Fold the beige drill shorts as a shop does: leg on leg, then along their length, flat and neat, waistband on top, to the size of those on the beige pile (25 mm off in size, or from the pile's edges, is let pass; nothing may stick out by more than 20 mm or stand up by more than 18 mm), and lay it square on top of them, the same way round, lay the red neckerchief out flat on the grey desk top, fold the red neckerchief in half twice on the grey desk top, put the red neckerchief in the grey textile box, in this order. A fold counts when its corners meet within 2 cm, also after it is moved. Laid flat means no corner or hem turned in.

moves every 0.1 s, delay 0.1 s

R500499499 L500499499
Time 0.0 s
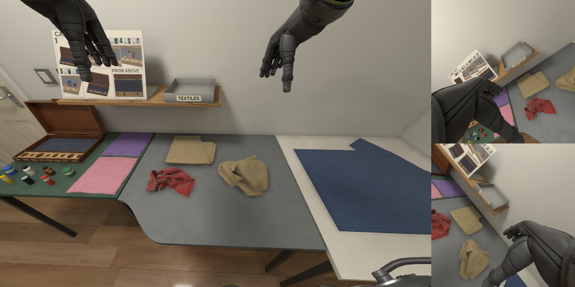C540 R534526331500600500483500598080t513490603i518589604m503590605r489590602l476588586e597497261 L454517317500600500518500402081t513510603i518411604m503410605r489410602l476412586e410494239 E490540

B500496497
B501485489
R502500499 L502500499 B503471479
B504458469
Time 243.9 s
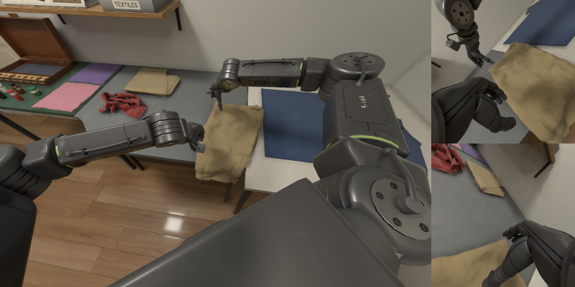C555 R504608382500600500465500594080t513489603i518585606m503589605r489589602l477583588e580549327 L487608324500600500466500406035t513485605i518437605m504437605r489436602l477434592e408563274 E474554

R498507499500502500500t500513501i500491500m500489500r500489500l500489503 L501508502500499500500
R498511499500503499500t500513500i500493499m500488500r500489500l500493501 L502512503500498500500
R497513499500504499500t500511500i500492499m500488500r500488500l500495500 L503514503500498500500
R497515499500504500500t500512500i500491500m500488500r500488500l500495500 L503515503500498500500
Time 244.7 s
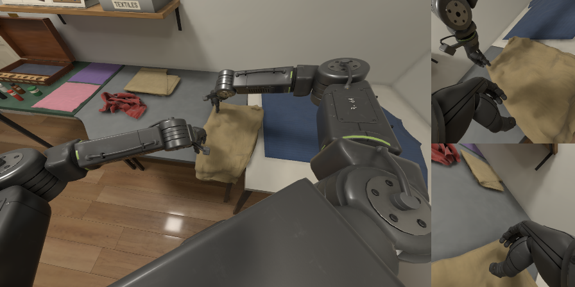C555 R503616383500600500473500596040t513512605i518565606m503564606r490565602l477566592e577553329 L488617327500600499470499405035t513485605i518437605m504437605r489436602l477434592e411568275 E474554

R496516499500504500500t500506499i500495499m500498499 L503517504
R496516499500504500500t500501500i500499500m500500499 L503516504501498500500
R497515499500504500500t499500500i500501500m500501500 L503515504500497500500
R497513499500503500500t500499500 L503513503
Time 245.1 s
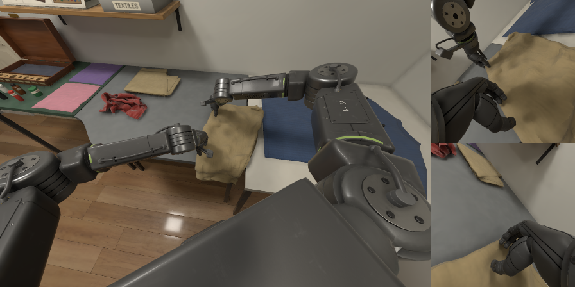C555 R502623383500600500477500597033t513516604i518562605m503562605r490564602l477565592e574556330 L490623329500600500473500404035t513485605i518436605m504437605r489436602l477434592e414572275 E474554

R498511499500503500500 L502511502500498500500
R499507499 L501507501
hold
hold
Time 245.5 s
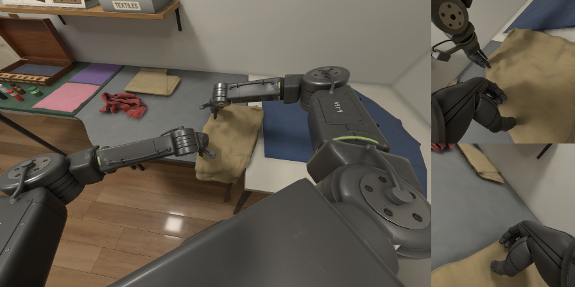C555 R501627383500600500481500598035t513515604i518563605m503563605r490564602l477565592e572558330 L490627330500600500475500403035t513485605i518437605m504437605r489436602l477434592e416574276 E474554

hold
L500500499
R499501499 L500502499
R499504499 L499504499
R499506499 L499506499
R500506499 L499506499
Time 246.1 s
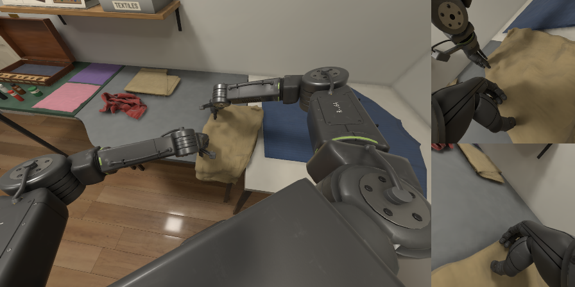C555 R501628383500600500480500598035t513515604i518563605m503563605r490564602l477565592e571559330 L490628330500600500475500403035t513485605i518437605m504437605r489436602l477434592e416575276 E474554

R500506499 L500506499
R500506498 L500506499
R500506498 L500507499
R500506499 L500507498
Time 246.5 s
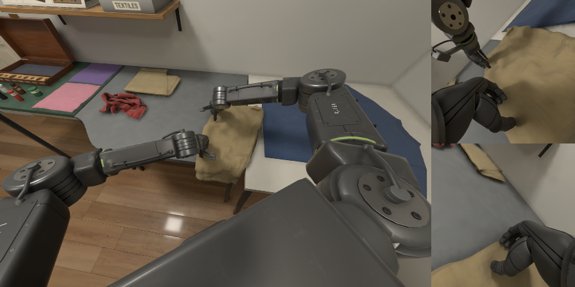C555 R501630383500600500480500598035t513515604i518563605m503563605r490564602l477565592e571560330 L490630330500600500475500403035t513485605i518437605m504437605r489436602l477434592e416576275 E474554

R499506499 L499507498
R500499499 L500499499
R500497499 L499497500
Lm499499501
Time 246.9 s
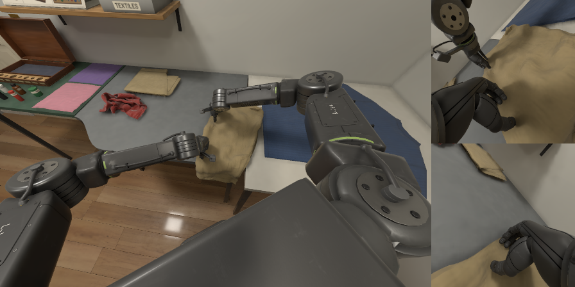C555 R501632383500600500480500598035t513515604i518563605m503563605r490564602l477565592e571561331 L490632330500600500475500403035t513484605i518436605m504437605r489437602l477434592e416578275 E474554

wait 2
Lr501500501
hold
Lm500499501
R499501499 L500501499
R499502499 L500502499
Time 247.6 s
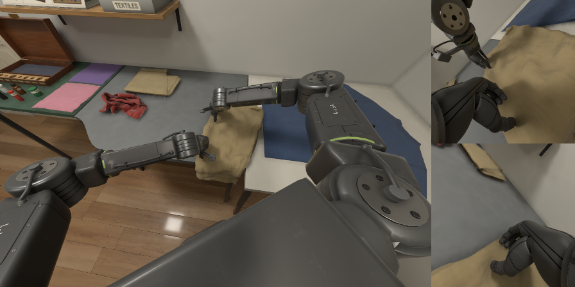C555 R501631383500600500480500598035t513515604i518563605m503563605r490564602l477565592e571561330 L490631330500600500475500403035t513485605i518436605m503437606r490437603l477434592e416577275 E474554

R500502499 Lr500500499
R500502499
R500503499 L499501499m501498500
Lr499499500
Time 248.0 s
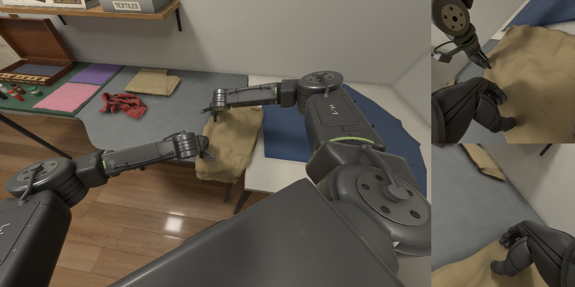C555 R501632383500600500480500598035t513515604i518563605m503563605r490564602l477565592e570561331 L490632330500600500475500403035t513485605i518436605m503437606r490437602l477434592e416577275 E474554

L499502499
R500501499t500500501
hold
Rt500501501
R500502499
hold
Rm500500501 Lm500498501
Rt500500499
Lm499498501
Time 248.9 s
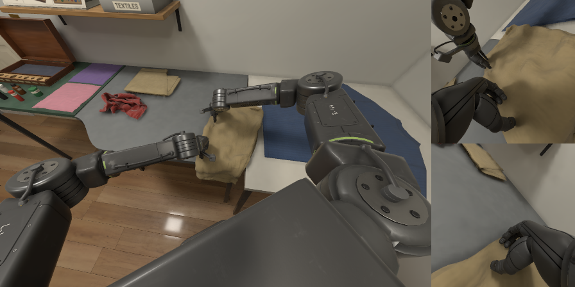C555 R501632383500600500480500598035t512515605i518563605m503563606r490564602l477565592e570561331 L490632331500600500475500403035t513485605i518436605m504437605r489436602l477434592e416578275 E474554

R498502501i500501500 L498501501r500500501
R496501502 L495501502
R493501504t501501500 L493501504m500498500
R491501505 L491501506
R489502506m501502500 L489501507
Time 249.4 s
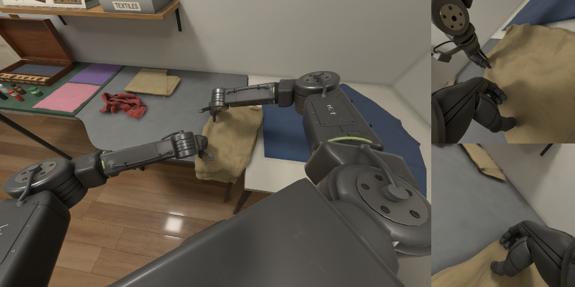C555 R499632384500600500481500598035t512515604i518563605m503561605r490564602l477565592e569561331 L489632332500600500475500403036t513485605i518437605m503437605r489436603l477434592e416578275 E474554

R489501507t501502500 L489501507t499499500r500500499
R489501507 L489501506
R489501506m500503501 L489501506
R490501506 L490501506i500501501
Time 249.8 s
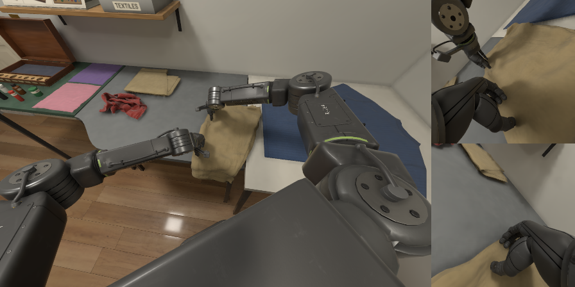C555 R496632387500600499481501598035t512514604i518563605m504562605r490564602l477565592e565562332 L485632334500600500475500403036t513484605i518437605m503436605r489436602l477434592e414577274 E474554

R490501505t501503500m500503501 L491501506
R493501504m500503501 L493501504i500501500
Rm500504501 Lm500499501
Ri500499500
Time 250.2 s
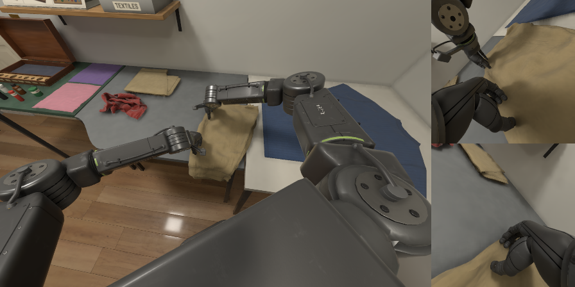C555 R493632389500600500480500598035t512515604i518564605m504562605r490564602l477565592e562562333 L483632336500600500475500403035t513485605i518437606m503436605r489436602l477434592e413577274 E474554

Lm501500501
Rt501503500
hold
R497502501m499504501 L497502501i500499500
R493502502500499500500 L494502502
R490502503 L490502503t499499499m499500500
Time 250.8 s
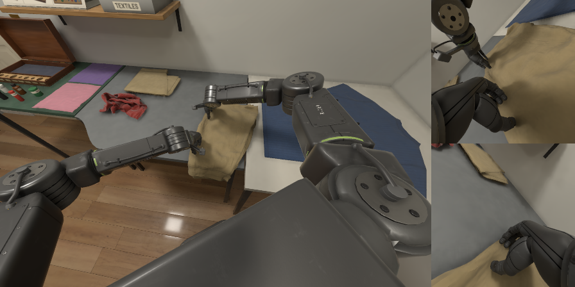C555 R493632389500600500480500598035t512515605i518563605m503563605r490564602l477565592e561563333 L482632337500600500475500403035t513485605i518437605m504437606r489436602l477434592e413576274 E474554

R488502504501498500500m500503501 L489502504
R487502505501498500500t502502500 L488502505
R487502505501498500500 L487502505
R487502506500498500500 L486502505
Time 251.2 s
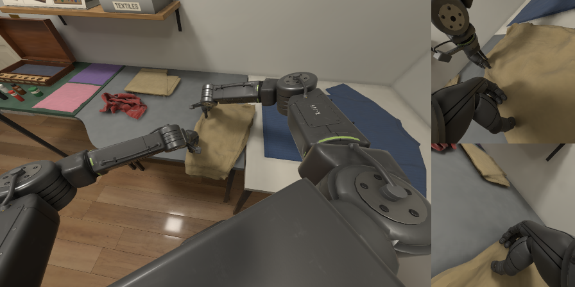C555 R489632391500600500478500598035t512516605i518563605m503564605r490564602l477565592e557563334 L478632338500600500475500403035t512484604i518437605m503437605r489436602l477434592e411576273 E474554

R486502506500497500500m501503501 L485502505
R485502506t502502500 L485502506t500500501
R484502506500497500500 L484502506
R484501506m500502501 L484502506
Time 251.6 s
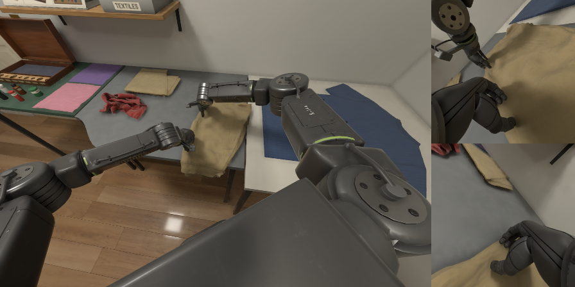C554 R484632393500600500476500597035t513515605i518563605m503564605r490564602l477565592e553564334 L474632340500600500475500403035t513485604i518437605m503437605r489436602l477434592e409575272 E474554

R484502506501497500500 L484502507
R484502506 L484502507
R485502506501497500500 L484502506t499499500
R485502506 L484502506
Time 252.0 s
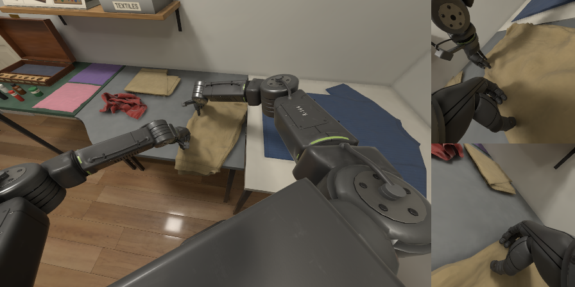C555 R479632395501600500473500596035t513515605i518563605m503564605r490564602l477565592e547565334 L469632343500600500475500403035t513485605i518437605m503437605r489436602l477434592e407575271 E474554

R484502507500497500500 L484502506
R484502507 L485502506m499500500
R484502506500497501500 L485502506t498500500
R486502505 L485502506
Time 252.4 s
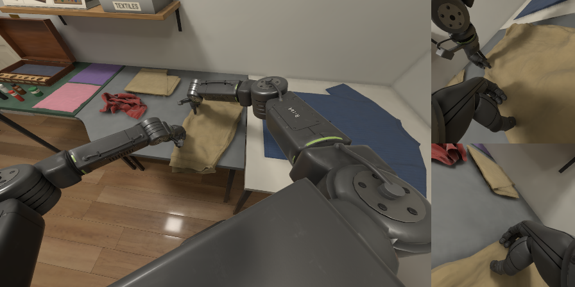C555 R474632398501600500470500595035t513515605i518563605m503563605r490564602l477565592e540566333 L463632345500600500475500403035t513484605i518437605m503437605r489436602l477434592e406574270 E474554

R487502505501498500500t500503499 L486502506
R487502505501498500500 L486502505
R487502505500498500500m501502500 L487502505m501500500
R488502505500498500500 L488502504
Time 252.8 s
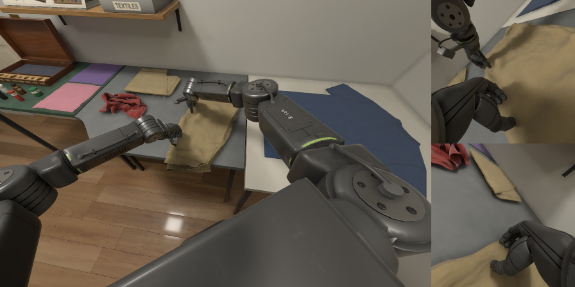C555 R469632400501600500468500595035t514516604i518563605m503563605r490564602l477565592e534567332 L459632347500600500475500403035t512484605i518437605m503437605r489436602l477434592e405573269 E474554

R489502504500498500500 L489502504i499499500
R492502502t499502500 L492502503i499499500
hold
Rm500501501 Lt499501499
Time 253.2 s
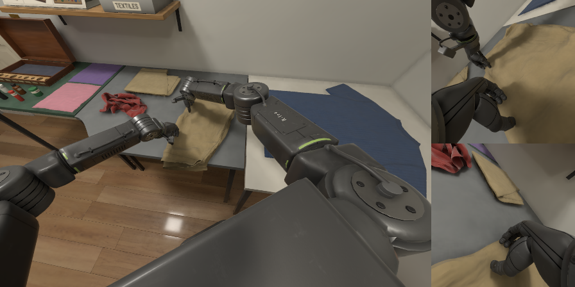C555 R466633402501600500466500594035t513515604i518563605m504564605r490564602l477565592e528569331 L456632349500600500475500403035t513484605i517436605m504436605r489436602l477434592e404573268 E474554

hold
hold
R500487499t500503501m500501501 L499488499m500501500
R500473499 L499475498
R501463498501500501500 L499466498t500500501i501500500
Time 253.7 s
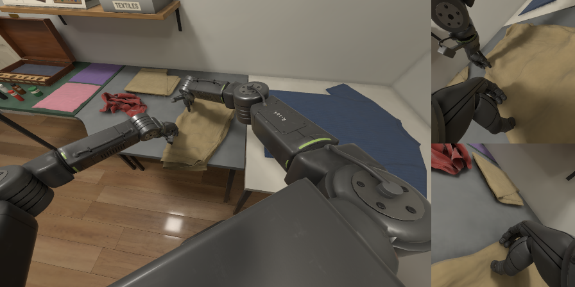C555 R466631401501600500466500594034t513517605i518563605m504564606r490564602l477565592e528568330 L455630349500600500475500403036t512485604i517436605m504437605r489436602l477434592e404573268 E474554

R504462493502499501500t500499500m500499499 L499465495501499500500i501501500
R510464486503499502500 L499468493503498499500
R515466478505498502500t500498499e541479508 L497471490506496499500m500499500
R521470468507497503500e553479505 L494474488508494498500e485491487
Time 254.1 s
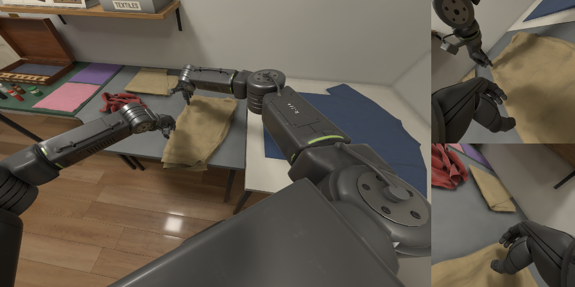C555 R468618399499600503465497594034t512517605i518563605m504563605r490564602l477565592e536561333 L455619347500600502476502403035t512485605i518437605m504437605r489436602l477434592e401567267 E474554

R527473459509496504500t500499500e560484501 L493476485510493498500
R533478452510495505500e565488496 L492481482512492498500
R535482447511495506500 L492486480513491498500
R536489446512495506500 L491492480514490498500
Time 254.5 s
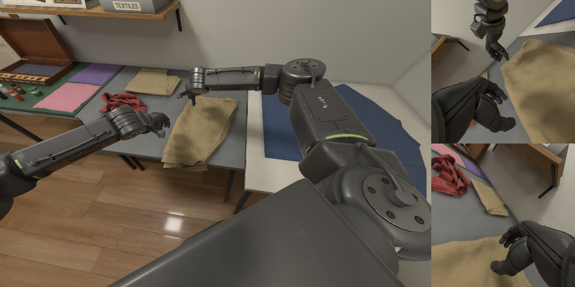C555 R477609385494599515461484591035t512515605i518563605m504563605r490564602l477565592e557555334 L452611343502599515485515402035t512485605i518437605m504436605r489436602l477434592e395565261 E474554

R534493449511495506500 L492494482513491498500
R523497464508497504500 L495497487509494499500
R512499481 L498499493
hold
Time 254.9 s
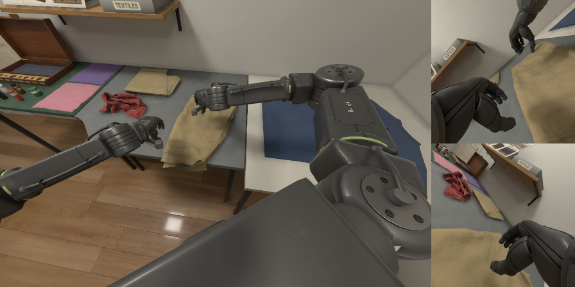C555 R487606371487595527459470586035t512515605i518563605m504563605r490564602l477565592e576556329 L450608338502596529495529404035t512485605i518437605m504436605r489436602l477434592e390570253 E474554

hold
hold
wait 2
R500500499
R501500500 L501499499
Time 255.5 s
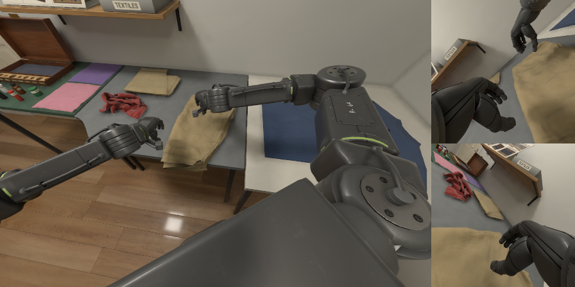C555 R487606370487595527458470586035t512515605i518563605m504563605r490564602l477565592e577556329 L450609338501596529495529404035t512485605i518437605m504436605r489436602l477434592e390570253 E474554

hold
R501500499
hold
hold
B500502497
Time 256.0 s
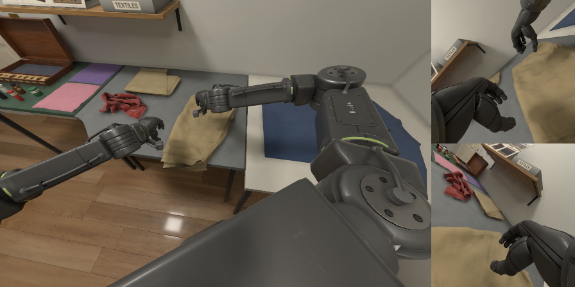C555 R488606370487595527458470586035t512515605i518563605m504563605r490564602l477565592e578556328 L450609337501596529495529404035t512485605i518437605m504436605r489436602l477434592e390570253 E474554

B499508487
B498518474
B497527460
L498499497501500499500 B496535449
